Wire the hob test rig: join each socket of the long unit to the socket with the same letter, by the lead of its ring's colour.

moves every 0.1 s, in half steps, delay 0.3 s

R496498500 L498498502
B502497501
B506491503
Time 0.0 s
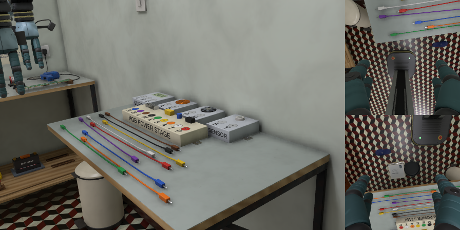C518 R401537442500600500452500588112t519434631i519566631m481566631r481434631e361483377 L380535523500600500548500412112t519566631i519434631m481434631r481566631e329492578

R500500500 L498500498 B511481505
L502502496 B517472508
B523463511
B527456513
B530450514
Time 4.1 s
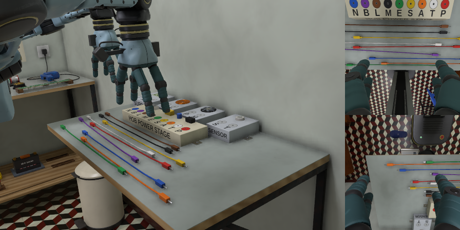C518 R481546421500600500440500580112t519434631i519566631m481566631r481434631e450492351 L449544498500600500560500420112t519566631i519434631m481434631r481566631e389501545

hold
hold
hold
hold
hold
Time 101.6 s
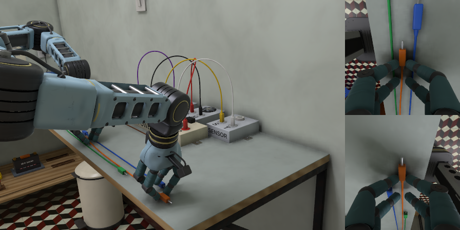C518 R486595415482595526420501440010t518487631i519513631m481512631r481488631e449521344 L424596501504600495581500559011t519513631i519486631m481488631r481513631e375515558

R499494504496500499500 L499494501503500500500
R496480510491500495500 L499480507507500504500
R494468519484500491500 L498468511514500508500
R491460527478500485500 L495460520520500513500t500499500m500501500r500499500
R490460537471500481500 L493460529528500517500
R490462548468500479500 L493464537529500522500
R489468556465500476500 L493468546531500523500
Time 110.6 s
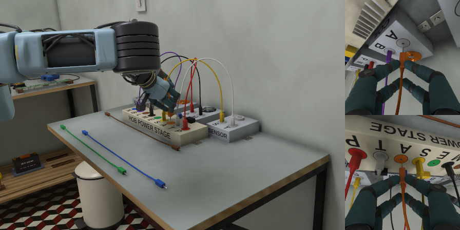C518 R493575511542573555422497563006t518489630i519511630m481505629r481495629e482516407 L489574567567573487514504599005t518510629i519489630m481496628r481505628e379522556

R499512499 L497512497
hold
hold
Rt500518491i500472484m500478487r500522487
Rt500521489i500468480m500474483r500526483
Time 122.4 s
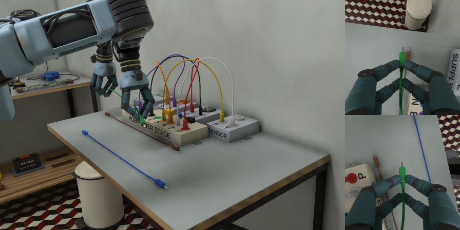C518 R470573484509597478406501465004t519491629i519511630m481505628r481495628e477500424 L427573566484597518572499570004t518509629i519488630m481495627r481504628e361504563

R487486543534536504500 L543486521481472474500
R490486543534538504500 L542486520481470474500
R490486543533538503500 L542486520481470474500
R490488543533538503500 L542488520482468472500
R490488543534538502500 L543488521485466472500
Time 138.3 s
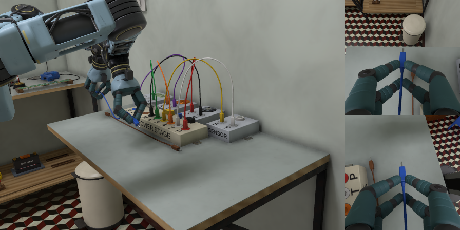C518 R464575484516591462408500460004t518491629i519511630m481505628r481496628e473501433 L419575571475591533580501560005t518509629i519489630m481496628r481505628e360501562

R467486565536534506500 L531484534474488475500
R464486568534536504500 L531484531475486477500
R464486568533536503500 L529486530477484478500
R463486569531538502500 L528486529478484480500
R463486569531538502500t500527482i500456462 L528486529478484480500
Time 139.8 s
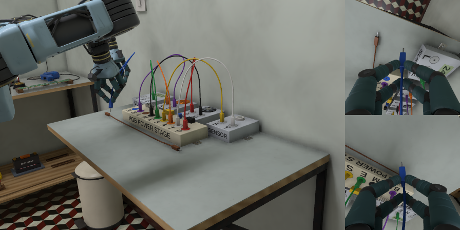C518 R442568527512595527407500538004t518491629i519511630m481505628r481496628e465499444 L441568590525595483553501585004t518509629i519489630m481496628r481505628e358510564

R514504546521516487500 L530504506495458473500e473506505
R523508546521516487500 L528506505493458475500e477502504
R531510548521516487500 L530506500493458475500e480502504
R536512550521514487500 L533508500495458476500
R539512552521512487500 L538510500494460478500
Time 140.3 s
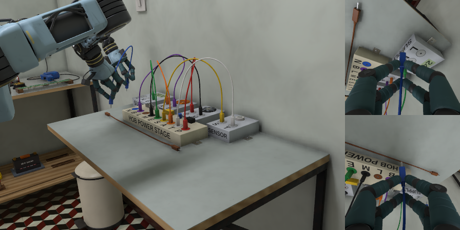C518 R441568539525588541414500552004t518491629i519511630m481505628r481496628e460499450 L448568594548587490527497596004t518509629i519489630m481496628r481505628e353512565

R543512554521512487500t500527483i500456461e490556523 L543514501494464478500
R544516555522510488500e495576520 L552516502494472480500
R546518551521510489500e496584516 L561518505494478483500
R541518541519506491500e496568510 L558516505495484487500
R534516529515504492500e496550507 L548512504497490492500
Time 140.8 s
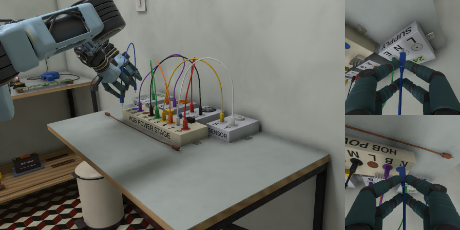C518 R448570550536579549419500559004t518491629i519511630m481505628r481496628e457503455 L456570595562579501500499600004t518509629i519489630m481496628r481505628e352513566

R520508516510502495500e496528502 L527506500500494494500
R510502507e496518504 L513502498
hold
hold
Lt500473483i500544461
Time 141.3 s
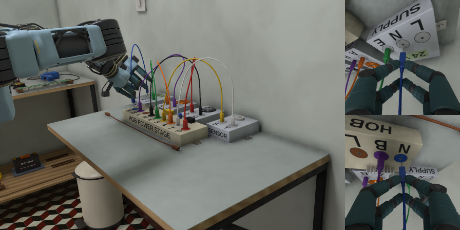C518 R457573559543570557422496563004t518491629i519511630m481505628r481496628e456516457 L467573597568573506488503599004t518509629i519489630m481496628r481505628e360516564

hold
Rt500529481i500457464
L498496496
hold
L500496494
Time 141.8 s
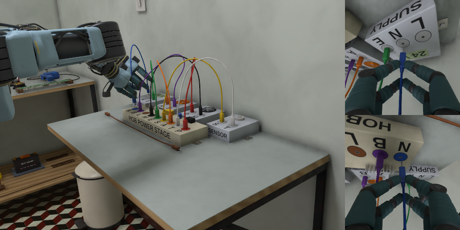C518 R457573559543570557422496563004t518491629i519511630m481505628r481496628e456517457 L467574597568573506488503599005t518509629i519489630m481496628r481505628e360516564

R501498496
hold
L498496496
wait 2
R498498496 L500498497499500504500
R498498496501500501500 L500498497497502509500
L503498497496502510500
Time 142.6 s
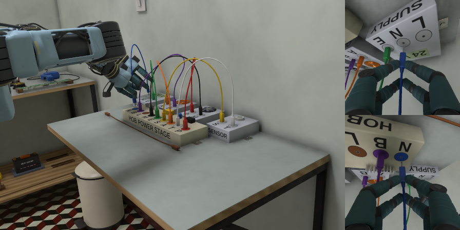C518 R457573559543570557422496563004t518491629i519511630m481505628r481496628e456517457 L467573597568573506488503599005t518509629i519489630m481496628r481505628e360516564

R500498494 L501498496496502513500
R500498494501500501500 L501500499496500513500
R500500494 L501500499496500513500
R500500494500500503500 L501500499498500511500
R498502496 L501500496498500511500
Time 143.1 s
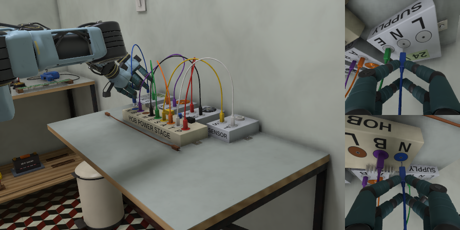C518 R457573559543570557422495563004t518491629i519511630m481505628r481496628e457517456 L468574597563578504489505599005t518509629i519489630m481496628r481505628e364516563

R498504496 L501502496498500511500
R500506497501500501500e500516500 L501504496499500510500
R501508496 L500508497499500507500
R501510496 L500510497i499544460
R498512496 L497512497
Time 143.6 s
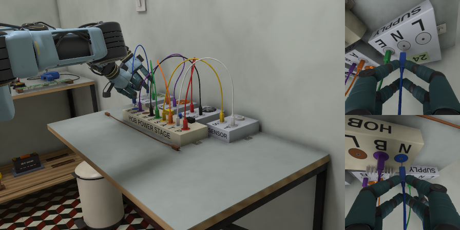C518 R457574559542570557423495563004t518491629i519511630m481505628r481496628e457517456 L468574597557582502488506599005t518509629i519489630m481496628r481505628e368516561

R497510497 L498510496
R497508497 L498506496
hold
R500502497
hold
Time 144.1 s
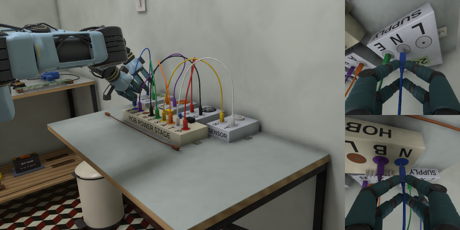C518 R457576558542570558423494563004t518491629i519511630m481505628r481496628e457520456 L468577597555584501488506599004t518510629i519489630m481496628r481505628e371517560

hold
hold
hold
hold
hold
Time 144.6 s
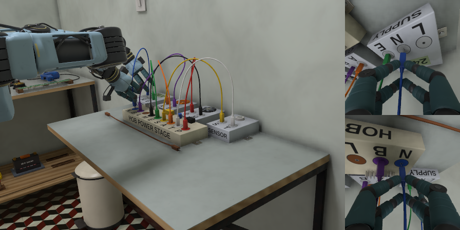C518 R457577558541570558423494563004t518491629i519511630m481505628r481496628e457520456 L468577597555584501488506599004t518510629i519489630m481496628r481505628e371517560

hold
L499498499500500497500
L499494499500500494500
L497492497501500490500t501473484i499544459
L497492497501500487500
L494494497501500484500
L494496497501500484500
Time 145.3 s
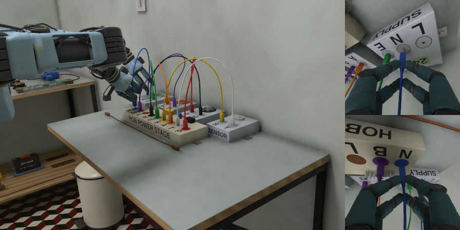C518 R457577558541570558423494563004t518491629i519511630m481505628r481496628e457520456 L468576597556583501488506599004t518510629i519489630m481496628r481505628e370517560

L497498497501500487500
L497502497
L498506496
L498510496500500497500
hold
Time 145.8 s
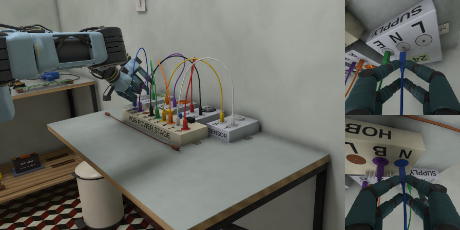C518 R457577558541570558423494563004t518491629i519511630m481505628r481496628e457520456 L467576597564577502489507599005t519510629i519490630m481496628r481505628e365518563

hold
L498502496
hold
hold
hold
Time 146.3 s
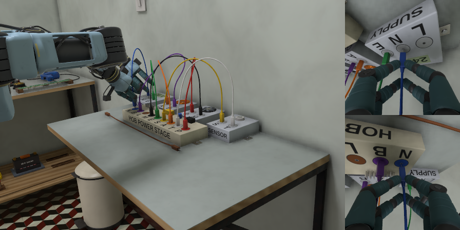C518 R457577558541570558423494563004t518491629i519511630m481505628r481496628e457520456 L467577597565576502489507599005t519510629i519490630m481496628r481505628e364519563

R501500499500500503500 L500502494501500501500
R503502497499500504500 L500504494504498501500
R504506498499500504500 L501506493506498500500
R504512498499500504500 L501512496
R504518501 L503518497503500500500
R506524503 L503524497
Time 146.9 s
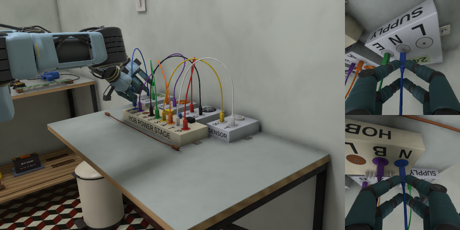C518 R457577558541571557423493563004t518491629i519511630m481505628r481496628e458520455 L467577597565576503488506599005t519510629i519490630m481496628r481505628e363518563

R504524504 L504524498
R506526503 L504528501
R506526503 L506528503
Lt500471480i500542464
L506518500
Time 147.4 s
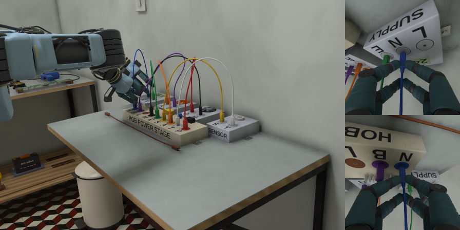C518 R457579558539572557423492563004t518491629i519511630m481505628r481496628e457522456 L467579597566575505488504599004t519510629i519490630m481496628r481505628e365520563

hold
hold
R503512503t501528482i500457464m500465470r500535469 L506514500t500478487i500535475m500529478r500471478
R503508503t501521488i500465476m500473481r500527480 L504510498t500492496i500513494m500511494r500489494
R503504503t501505497i500486493m500493496r500506496 L504506498t500501500i500499500m500499500r500501500
R501500499t501492502i500505500m500512503r500487503 L500504500i500499500m500499500r500501500
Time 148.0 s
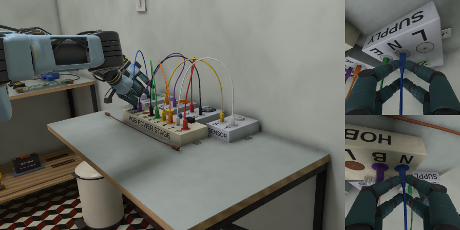C518 R457580559539572557423492563004t518491629i519511630m481505628r481496628e456523456 L467580597565576505488504599004t518510629i519489630m481496628r481505628e365521562

R488500483t500489502i500509500m500514503r500483503e511508491 L481500496500500500500t500503500i500497500m500497500r500502500
R473494464t500489502i500511501m500513503r500482503e523524475 L457490493t500505500i500495500m500493500r500506500
R458472445t500489502i500507501r500485502e533526465 L432468488t500508501i500495500m500490501r500509501
R448448433499496499500t500496501i500502501r500490502e535518462 L419448485501504501500t500505502i500495500m500490502r500509502
R444440434493484499500t500501500r500494501e533498468 L419440485502514504500t500503502m500492502r500507502
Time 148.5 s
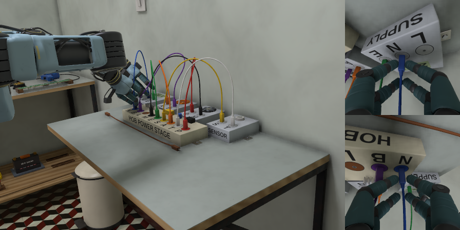C518 R456580557539573557423493563021t518482631i519518630m481516630r481483630e458524455 L465581597565576505488504599013t518514629i519485630m481492628r481509628e361519564

R443444441486472501500i500499500r500502500 L426444489502524510500r500505502
R452456455482462502500r500505500 L440456491502532513500t500501500m500497501
R462466465479458502500t500501500r500506499 L450466492503534514500i500500501
R475476468479456502500 L457474487503536514500t500501500
R485482467479454502500t500504500i500497500m500497500r500505500 L460480484505536513500t500498500i500503500m500502500r500498500
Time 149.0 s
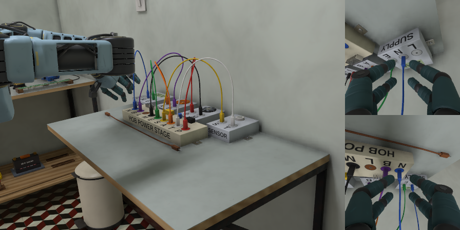C518 R444570545532576557415496553025t518479631i519520631m481520631r481476632e465523447 L449571595562578500498502600023t518519631i519480630m481481631r481519631e345514566

R507490457482454499500t500506498i500490497m500490497r500510497 L462490476505538513500t500494498i500509497m500509497r500490497
R532498442484452499500t500503500i500497500m500498500r500503500 L464496469505540510500t500498500i500503500m500502500r500498500
R558504423487452499500t500508497i500489496m500489496r500511496 L466502463503540508500t500494498i500512496m500511496r500489496
R579506407492454500500t500499501i500503501m500503501r500498501 L470504459503538506500t500503501i500498501m500498501r500502501
R588506396494456500500i500503501 L473506459503536506500t500495498i500509497m500509497r500491497
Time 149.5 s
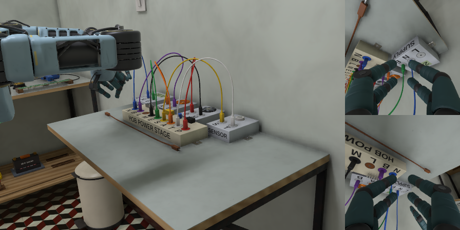C518 R442567537513584553403501522014t518484630i519514630m481514630r481485630e471520440 L441567591553584487525500597015t518516630i519485630m481485629r481514630e342513566

R592508392496458499500e538502371 L475508460503534503500t500503501i500494502m500495502r500506502e496496499
R595510392496460499500 L477508463503532503500t500502502m500495502e497498500
R595510392496462499500 L480508462501532501500t500503502
R595512392496462499500 L482510464500530503500
R597512390497464500500 L483512462500530503500
